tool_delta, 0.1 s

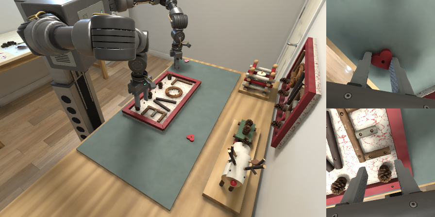R -99 536 635, 0 100 0, -57 -1 -82, 46. L 90 603 1094, 0 100 0, 16 0 -99, 31. Base. Camera 630, 0 68 74, 100 0 0

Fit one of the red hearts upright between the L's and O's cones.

R566500501500500529500 L500500497500500500469
